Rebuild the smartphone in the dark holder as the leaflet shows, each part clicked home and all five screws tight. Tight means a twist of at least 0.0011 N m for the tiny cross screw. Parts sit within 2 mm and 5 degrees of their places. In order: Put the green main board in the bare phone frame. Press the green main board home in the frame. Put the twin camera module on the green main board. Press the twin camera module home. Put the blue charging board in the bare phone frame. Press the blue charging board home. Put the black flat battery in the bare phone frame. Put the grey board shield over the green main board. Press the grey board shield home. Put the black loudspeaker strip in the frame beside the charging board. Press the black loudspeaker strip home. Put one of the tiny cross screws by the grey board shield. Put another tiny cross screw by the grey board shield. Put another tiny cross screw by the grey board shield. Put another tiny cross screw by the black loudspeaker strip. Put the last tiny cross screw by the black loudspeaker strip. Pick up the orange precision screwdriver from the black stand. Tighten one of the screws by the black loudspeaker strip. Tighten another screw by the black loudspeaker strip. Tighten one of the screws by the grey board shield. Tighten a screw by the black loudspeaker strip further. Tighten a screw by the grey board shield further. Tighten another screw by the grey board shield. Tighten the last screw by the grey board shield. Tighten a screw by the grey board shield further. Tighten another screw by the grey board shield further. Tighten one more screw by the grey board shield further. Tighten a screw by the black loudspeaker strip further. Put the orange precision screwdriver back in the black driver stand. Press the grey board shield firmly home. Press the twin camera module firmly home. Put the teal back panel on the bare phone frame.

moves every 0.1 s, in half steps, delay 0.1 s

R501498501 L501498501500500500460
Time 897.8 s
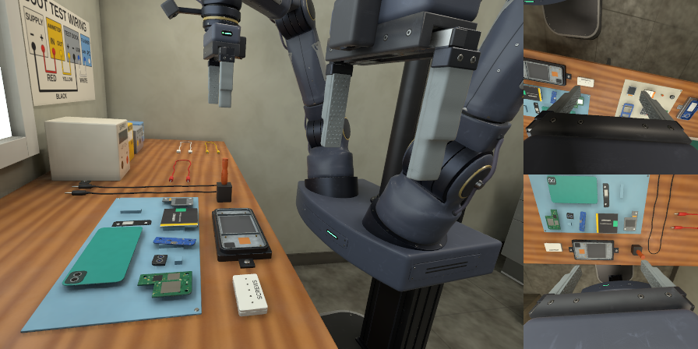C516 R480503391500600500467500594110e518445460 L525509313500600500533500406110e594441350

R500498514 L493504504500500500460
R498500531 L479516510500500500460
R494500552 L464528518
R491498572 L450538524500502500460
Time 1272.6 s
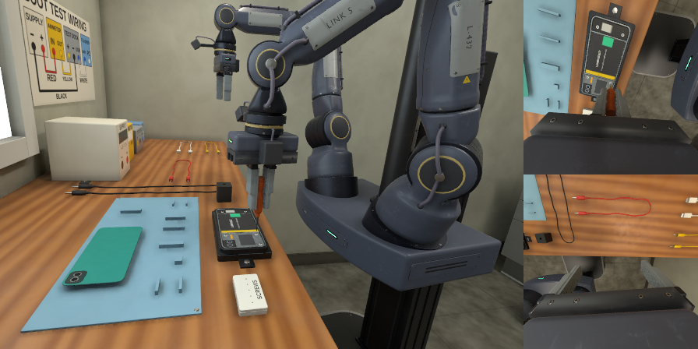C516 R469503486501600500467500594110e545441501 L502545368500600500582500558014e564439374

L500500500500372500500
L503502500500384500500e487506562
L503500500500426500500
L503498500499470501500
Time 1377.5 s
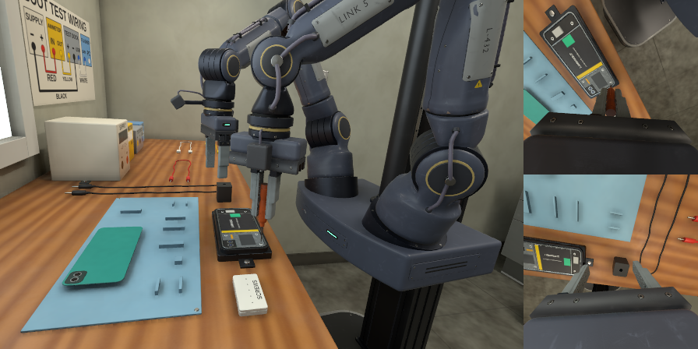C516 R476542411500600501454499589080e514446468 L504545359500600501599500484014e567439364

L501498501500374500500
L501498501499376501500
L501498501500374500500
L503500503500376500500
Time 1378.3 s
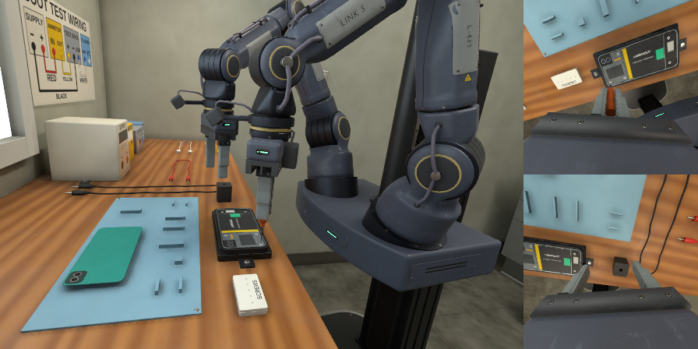C516 R476542411500600501454499589080e514446468 L504545359500600500499500600014e563439381

L503498500
hold
hold
L501502499e489502512
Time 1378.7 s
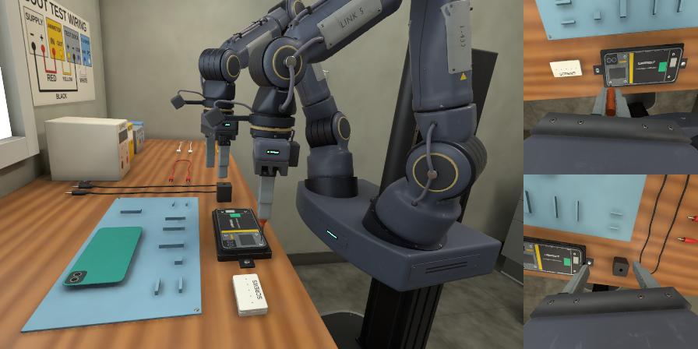C516 R476542411500600501454499589080e514446468 L504545359500600500494500600014e564439382

L501504499500508500500e486504517
L501504501500550500500e494502497
L501502501500594500500
L501500499500618500500
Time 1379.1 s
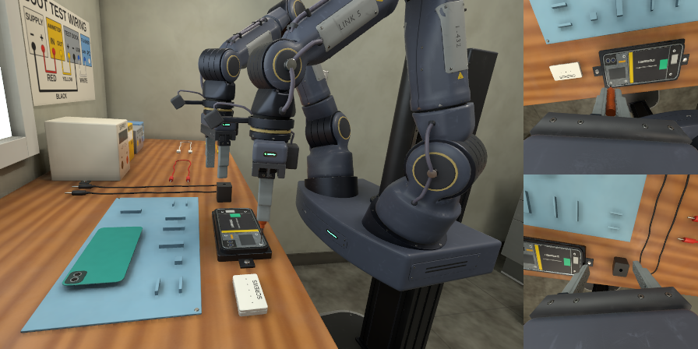C516 R476542411500600501454499589080e514446468 L504545359500600500517500599014e563439381

L501500499500624500500e513498438
L501500499500628500500
L501500499500626500500
L503500500500626500500
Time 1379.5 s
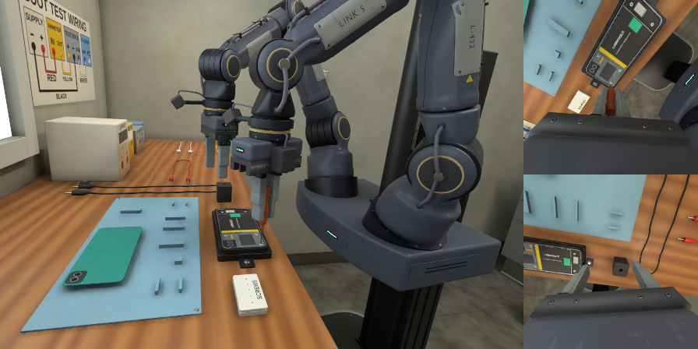C516 R476542411500600501454499589080e514446468 L504545359500600500587500549014e566439369

L501500501500624500500
L501500501500628500500
L501500501500626500500
L501500501500624500500
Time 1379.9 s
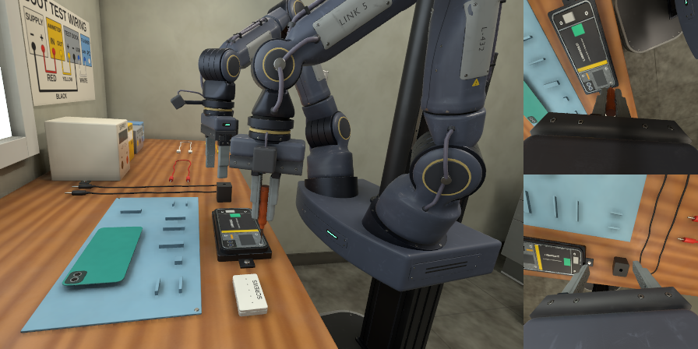C516 R476542411500600501454499589080e514446468 L504545359500600500593500463014e567440362

L501500501500624500500
L501500501500626500500
L501500501500624500500
L501500501500624500500
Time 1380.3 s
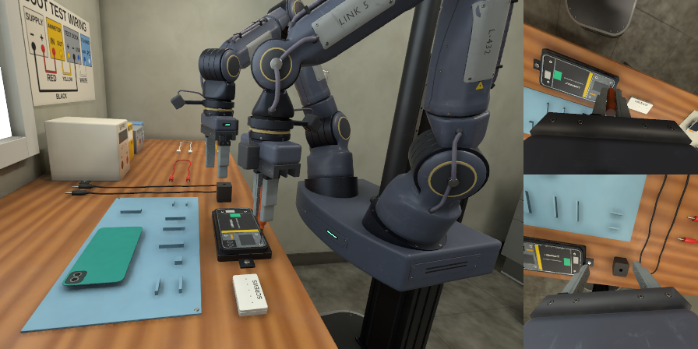C516 R476542411500600501454499589080e514446468 L504545359500600500530500405014e568441357

L501500501500628500500
L501500501500626500500
L501500501500624500500
L503500500500626500500
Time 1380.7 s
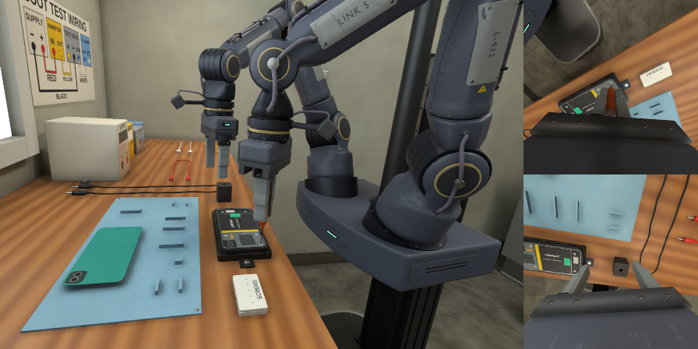C516 R476542411500600501454499589080e514446468 L504545359500600500445500416014e568442353

L503500500500628500500
L503500500499626501500
L501500501499628501500e501502490
L501500501500626500500
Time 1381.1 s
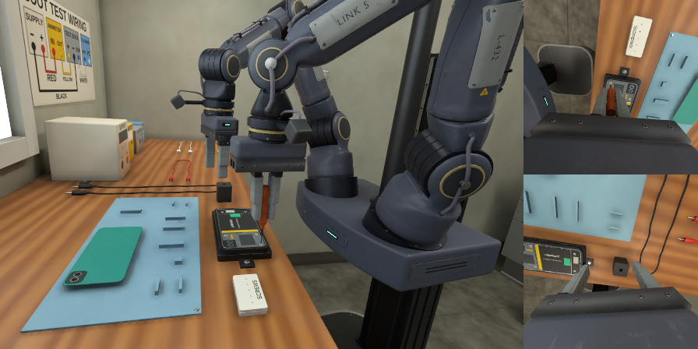C516 R476542411500600501454499589080e514446468 L504545359500600500400500492014e568443350

L501500501500626500500
L501500501500628500500
L501498501500628500500
L501500501500626500500
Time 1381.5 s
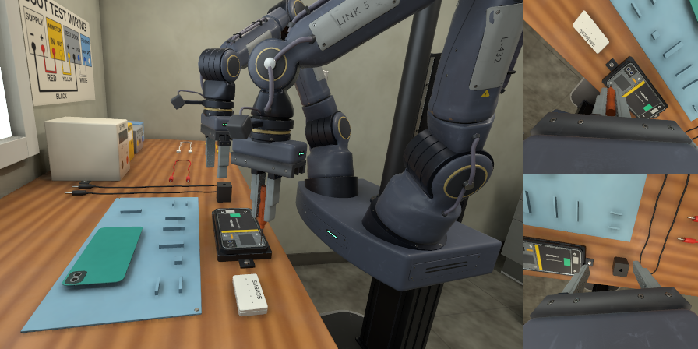C516 R476542411500600501454499589080e514446468 L504545359500600500431500573014e569444347

L501500501501616501500
L503500500501576501500
L501500501500532500500
hold
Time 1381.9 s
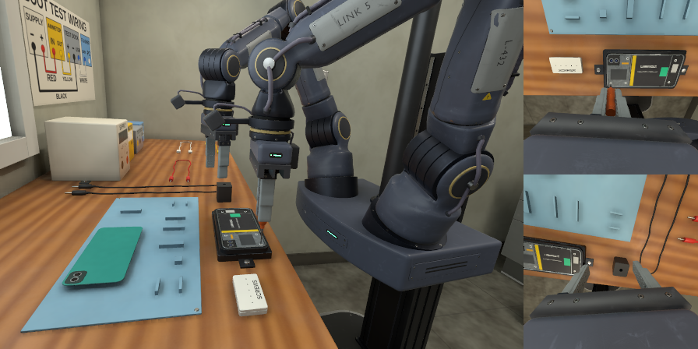C516 R476542411500600501454499589080e514446468 L504545359500600500490500600014e569444345

hold
L501496501
L501492501500492500500
L501492501500452500500
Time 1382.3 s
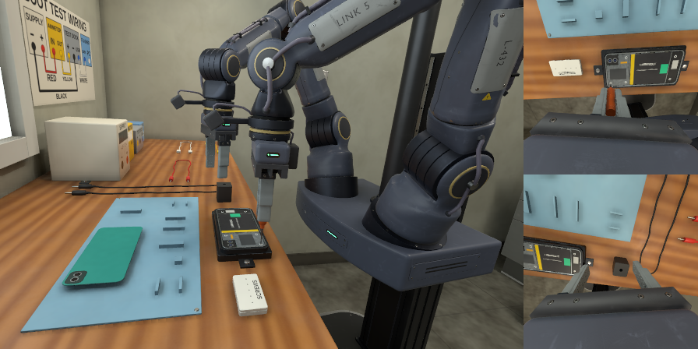C516 R476542411500600501454499589080e514446468 L504545359500600500491500600014e569444345

L501496501500406500500
L501498501500380500500
L501498501500372500500
L501498499500374500500
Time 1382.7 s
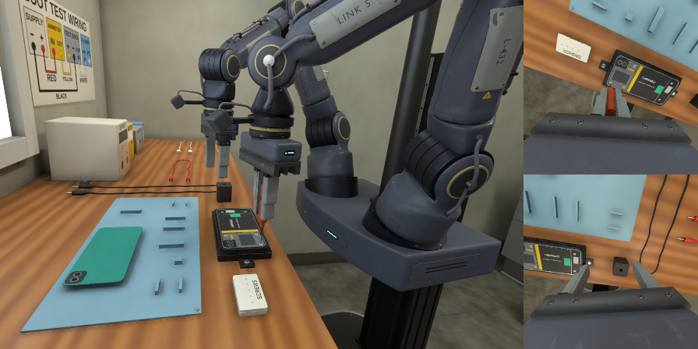C516 R476542411500600501454499589080e514446468 L504545359500600500431500573014e569443347

L501500499500376500500
L500500500500374500500e496494521
L501498501500374500500
L501498501499374499500
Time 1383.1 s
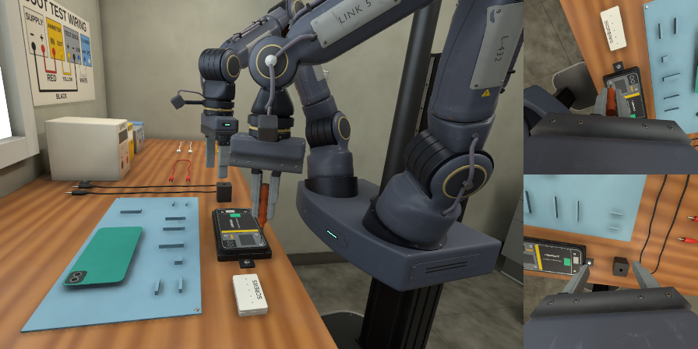C516 R476542411500600501454499589080e514446468 L504545359500600501400500493014e569442351

L501498501499374499500
L501500501500374500500
L501498501500372500500
L503498500500372500500
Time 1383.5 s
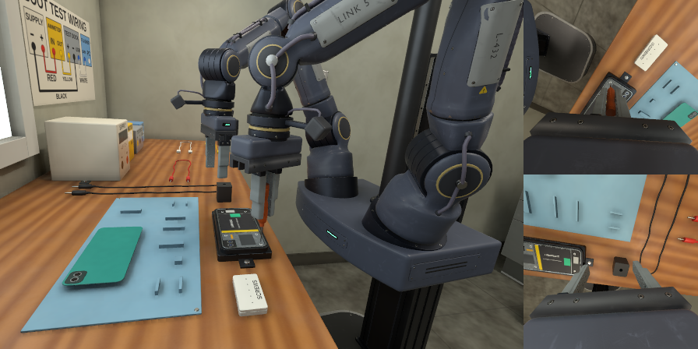C516 R476542411500600501454499589080e514446468 L504545359500600500443500418014e568441354

L500498500500374500500
L501500501500372500500
L501500501500372500500
L501498501500376500500
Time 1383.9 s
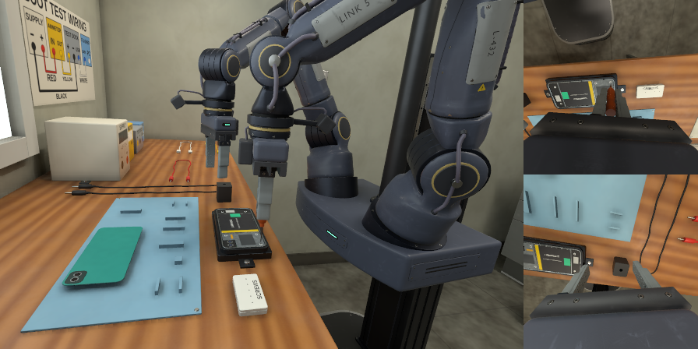C516 R476542411500600501454499589080e514446468 L504545359500600500528500404014e568440358

L503498500500372500500e495494528
L501498501500374500500
L503498503500372500500
L503500500500376500500
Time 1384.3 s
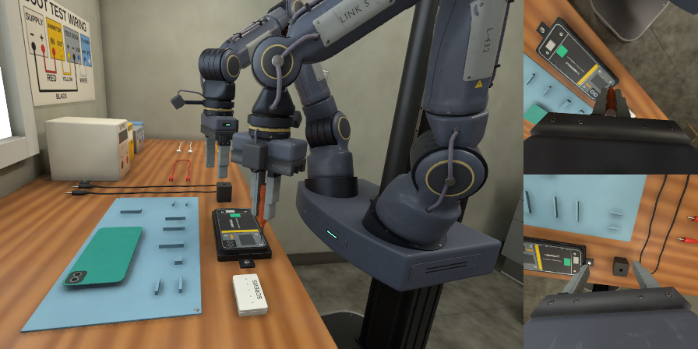C516 R476542411500600501454499589080e514446468 L504545359500600500593500462014e567439363

L503500500500374500500
L501498501500376500500
L501498501500372500500
L501498501500372500500
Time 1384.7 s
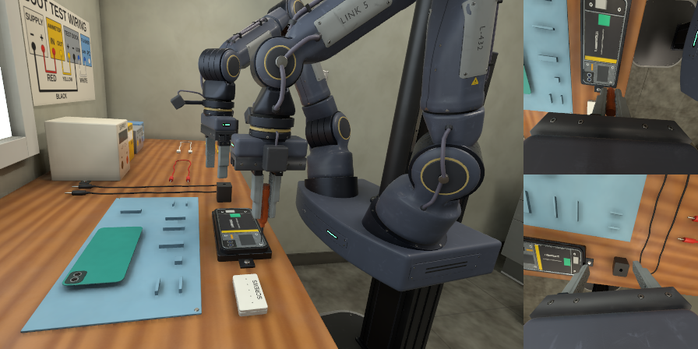C516 R476542411500600501454499589080e514446468 L504545359500600501588500548014e566439369

L501498501500374500500
L501498501499374499500
L503500503499382499500e479506574
L501500501499422501500
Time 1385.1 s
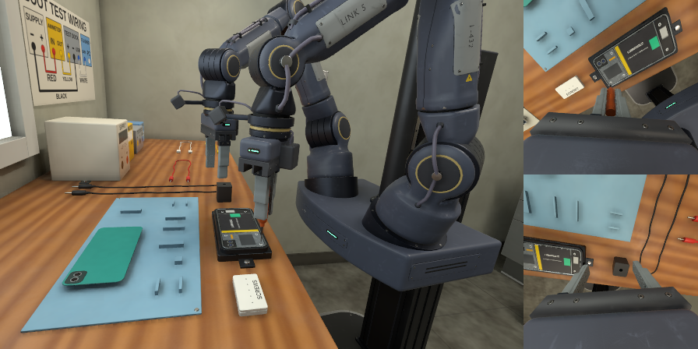C516 R476542411500600501454499589080e514446468 L504545359500600500517500599014e563439380

L501498501
L501498499500496500500
hold
hold
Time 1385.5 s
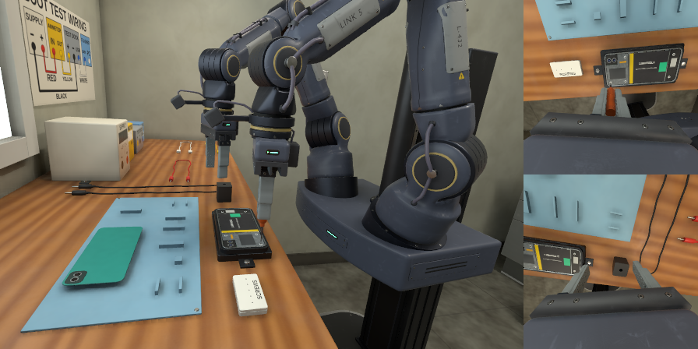C516 R476542411500600501454499589080e514446468 L504545359500600500494500600014e563439383

L503502503500500500500e493502513
L504504501500508500500e490504519
L501504501500550500500e496500499
L501502499500594500500
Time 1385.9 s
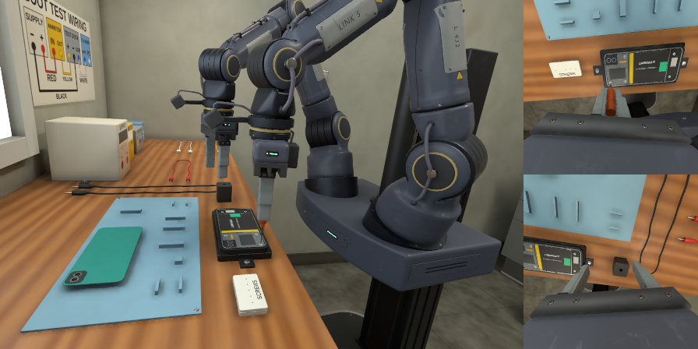C516 R476542411500600501454499589080e514446468 L504545359500600500499500600014e562440385

L501500499500618500500e516494437
L503500500500626500500
L503500500500628500500
L503500500500626500500
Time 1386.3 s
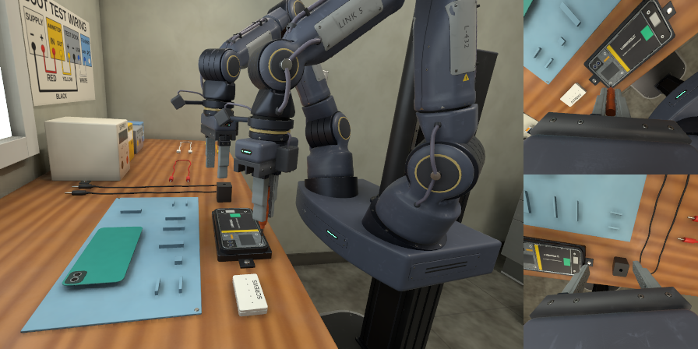C516 R476542411500600501454499589080e514446468 L504545359500600500574500567014e565439373

L501500501501624501500
L501500501500626500500
L501500501500626500500
L500500500500628500500
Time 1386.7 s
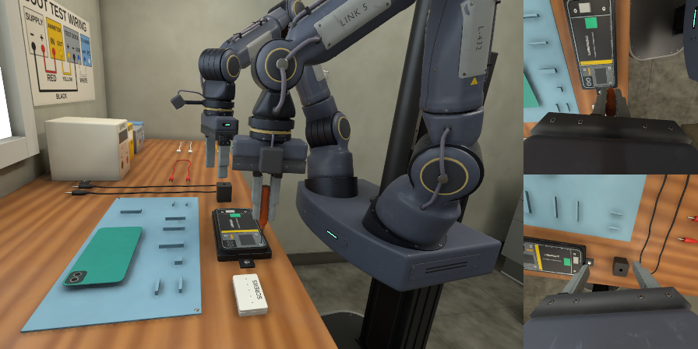C516 R476542411500600501454499589080e514446468 L504545359500600500599500485014e567439365

L500500500501624499500
L501500501500624500500
L501500501500626500500
L501500501500626500500
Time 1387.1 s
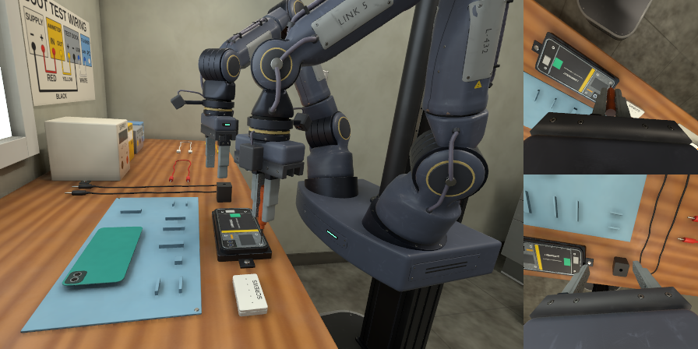C516 R476542411500600501454499589080e514446468 L504545359500600500550500414014e567440359

L501500501500626500500
L501500501500624500500
L501500501500624500500
L501500501500626500500
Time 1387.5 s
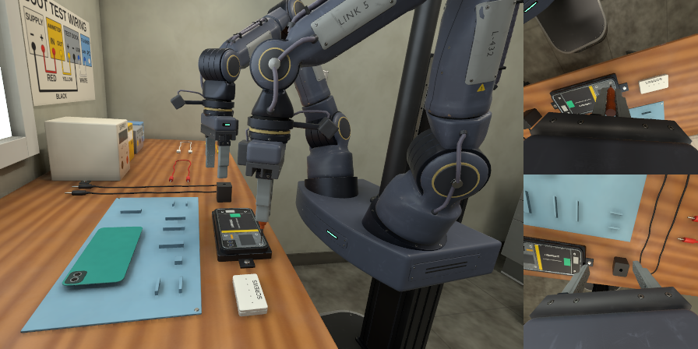C516 R476542411500600501454499589080e514446468 L504545359500600500465500406014e568441355

L501500501500628500500
L501500501500626500500
L501500501500626500500e500502489
L503500503500626500500
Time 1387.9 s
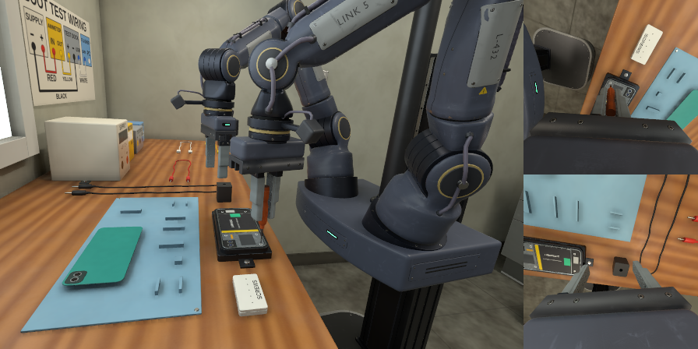C516 R476542411500600501454499589080e514446468 L504546359500600500405500469014e568442351

L503500503500626500500
L503500500500628500500
L503500500500628500500
L503500500500626500500
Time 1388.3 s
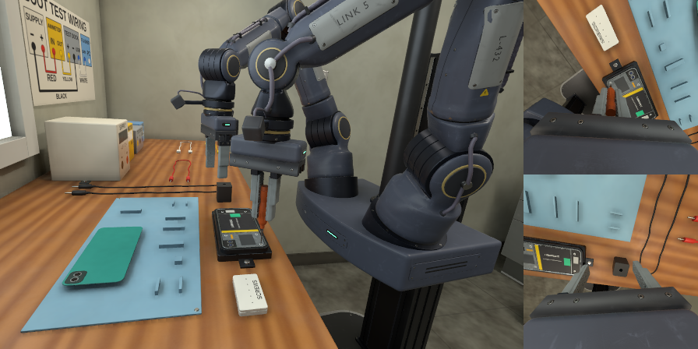C516 R476542411500600501454499589080e514446468 L504546359500600500417500555014e569443348

L501500501500626500500
L501500501500620500500
L501500501500578500500
hold
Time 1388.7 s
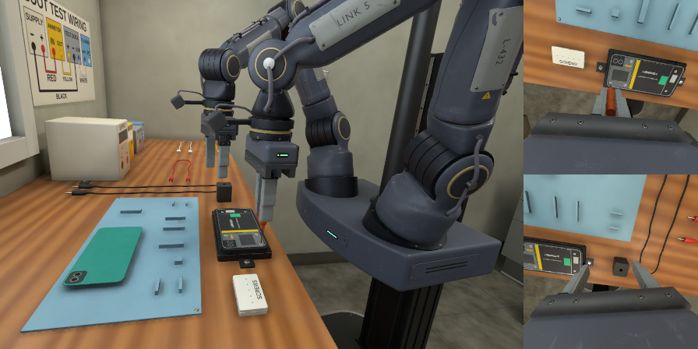C516 R476542411500600501454499589080e514446468 L504546359500600500486500599014e569444345

L501500501500504500500
hold
L501498501
L501496501
L501492501501492501500
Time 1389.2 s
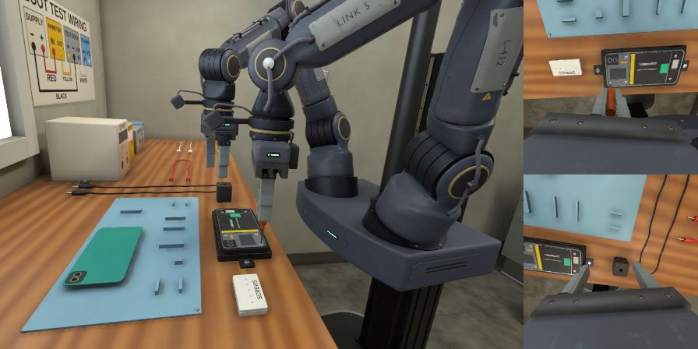C516 R476542411500600501454499589080e514446468 L504545359500600500491500600014e569444345

L501494501501450501500
L501496501500404500500
L501498501500382500500
L500498500500376500500
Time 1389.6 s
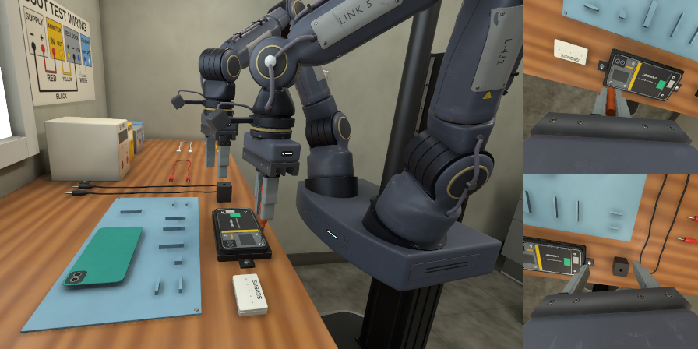C516 R476542411500600501454499589080e514446468 L504545359500600500440500580014e569443347

L500498500500374500500e496494521
L501498501500372500500
L501498501500374500500
L501498501500374500500
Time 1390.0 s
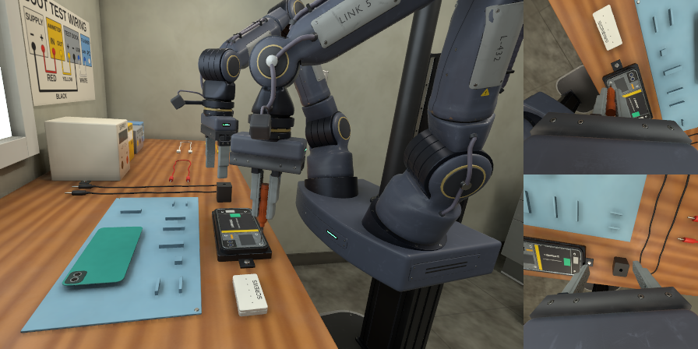C516 R476542411500600501454499589080e514446468 L504545359500600500400500504014e569442351

L500498500500374500500
L501500501500376500500
L501500501500376500500
L501498501500372500500
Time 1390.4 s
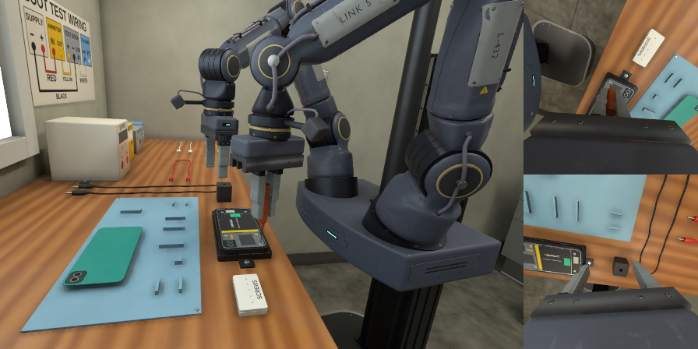C516 R476542411500600501454499589080e514446468 L504545359500600500434500425014e569441354

L500498500500374500500
L501498499500376500500
L503500500501374499500
L501498501500372500500e493494527
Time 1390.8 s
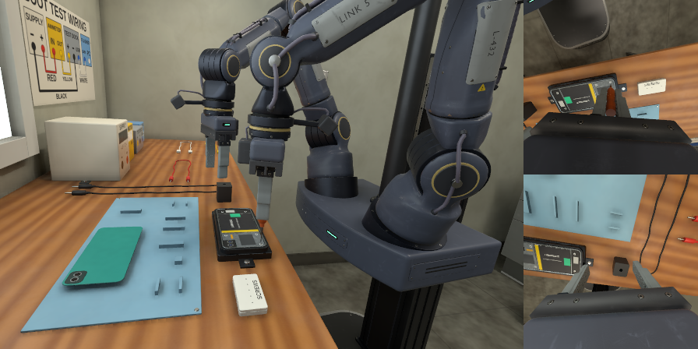C516 R476542411500600501454499589080e514446468 L504545359500600500518500402014e568441357

L501498501500374500500
L503498503500374500500
L503500500500376500500
L503500500500372500500
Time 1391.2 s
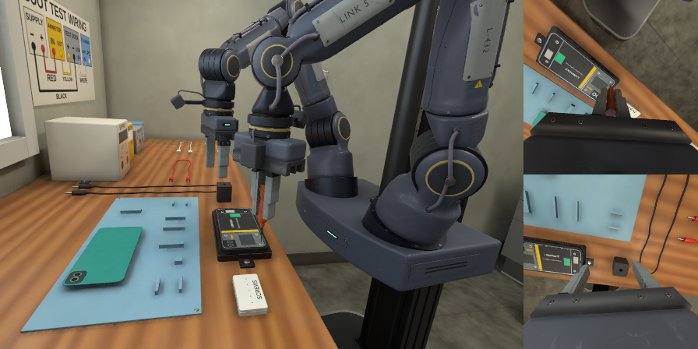C516 R476542411500600501454499589080e514446468 L504545359500600500588500452014e567440362

L501498501500374500500
L503498503500376500500
L501498501500372500500
L503500500500372500500e490498545
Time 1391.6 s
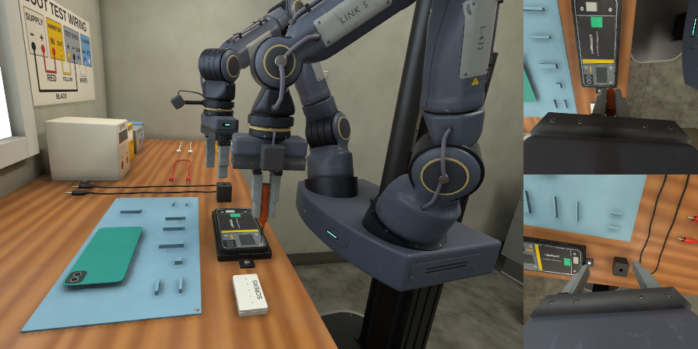C516 R476542411500600501454499589080e514446468 L504545359500600501592500538014e566439368

L501500501499374501500
L503498503497376500500
L501498501500374500500
L501498501500382500500
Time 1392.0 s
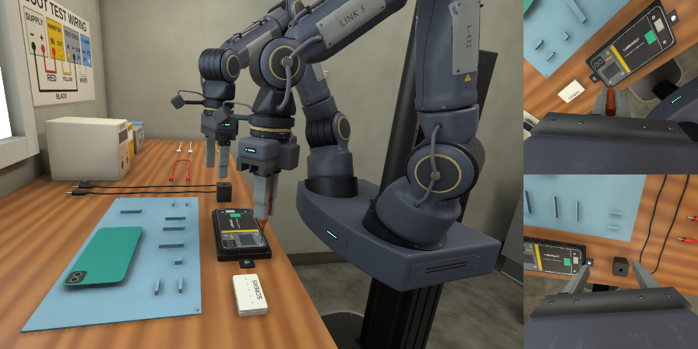C516 R476542411500600501454499589080e514446468 L504545359500600500529500596014e564439379

L501498501500422500500e485506544
L501498501
L501500499500496500500
hold
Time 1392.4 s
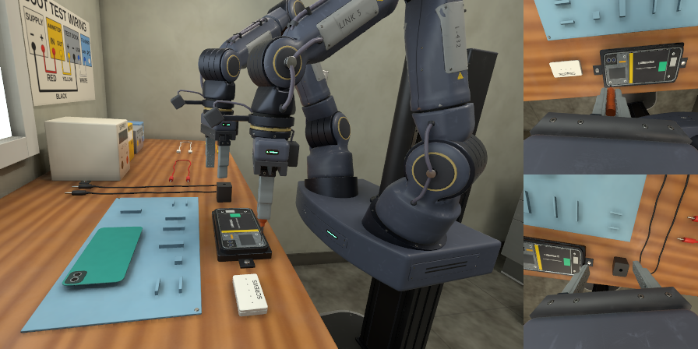C516 R476542411500600501454499589080e514446468 L504545359500600500494500600014e562440384

hold
L501500501500500500500
L503504500500508500500e492504511
L503504500500548500500e494500497
L503502500500594500500
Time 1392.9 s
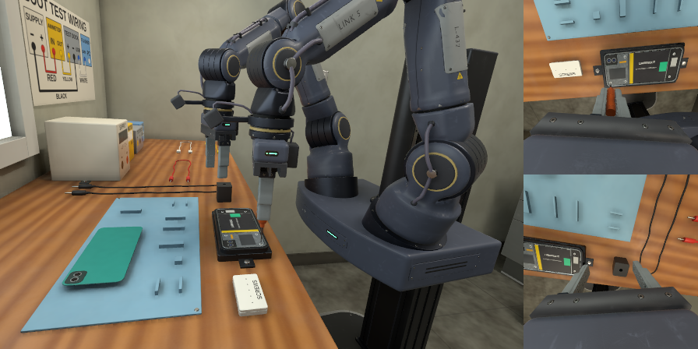C516 R476542411500600501454499589080e514446468 L504545359500600500499500600014e562440385

L501500499500620500500e516494437
L501500499501624501500
L500500500501626501500
L501500501500626500500
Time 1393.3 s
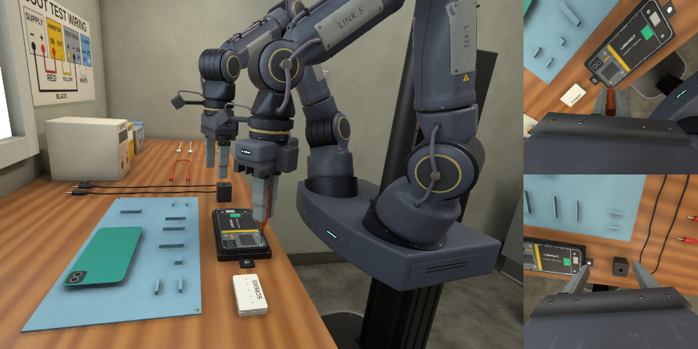C516 R476542411500600501454499589080e514446468 L504545359500600500573500568014e565439373

L501500501499628501500
L501500501500626500500
L501500501500626500500
L501500501500626500500
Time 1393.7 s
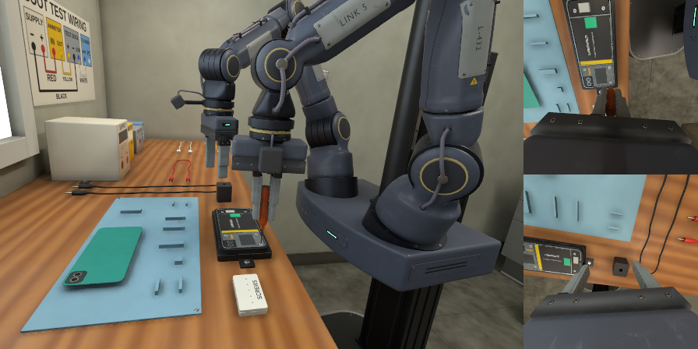C516 R476542411500600501454499589080e514446468 L504545359500600500599500486014e566439365

L501500501500628500500
L501500501500626500500
L501500501500626500500
L501500501500624500500
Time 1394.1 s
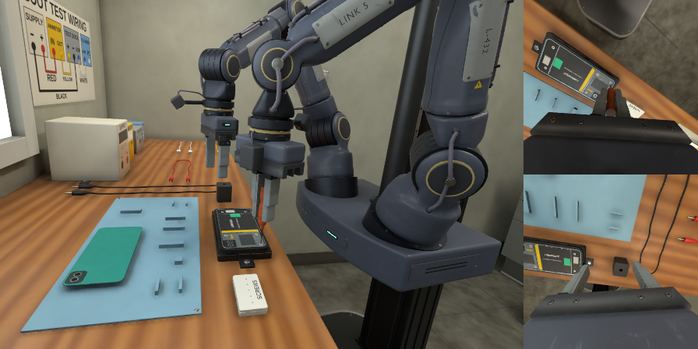C516 R476542411500600501454499589080e514446468 L504545359500600500551500414014e568440359

L501500501500628500500
L501500501500624500500
L501500501500624500500
L503500500500624500500
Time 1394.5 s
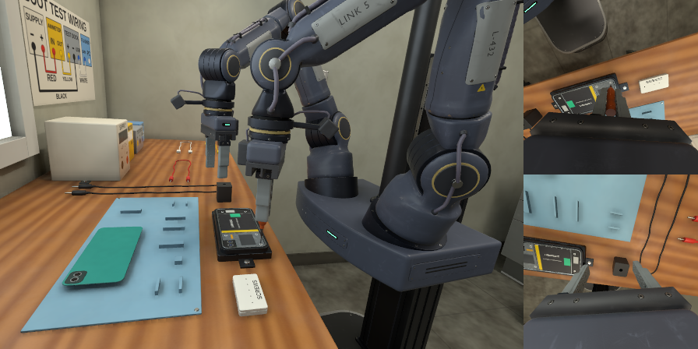C516 R476542411500600501454499589080e514446468 L504545359500600500464500407014e568441355

L503500500500626500500
L503500500500628500500
L501500501500626500500
L501500501499628501500e498502490
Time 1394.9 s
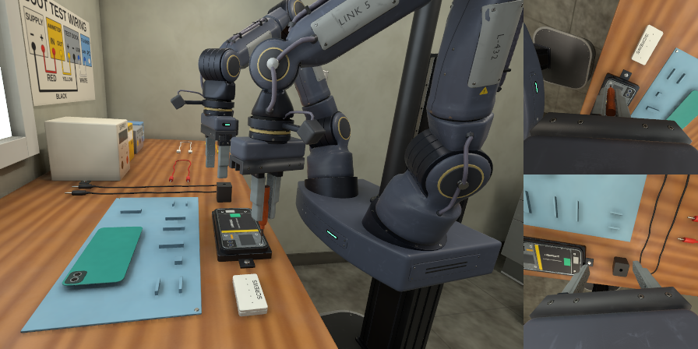C516 R476542411500600501454499589080e514446468 L504545359500600500405500469014e568442351

L501500501499626501500
L504500501500628500500
L503500500500624500500
L501500501500626500500
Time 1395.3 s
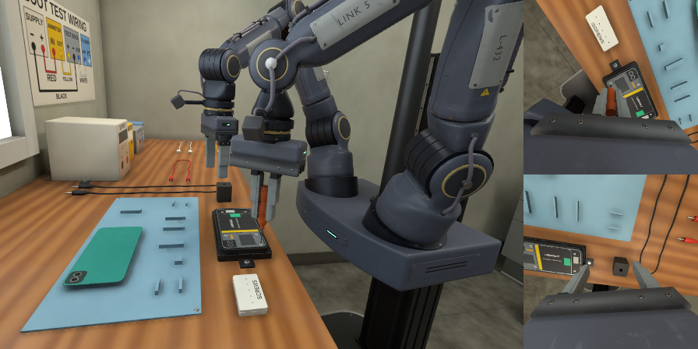C516 R476542411500600501454499589080e514445468 L504545359500600500416500555014e569443348

L500500500500626500500
L500500500500620500500
L500500500500576500500
L501500501500532500500
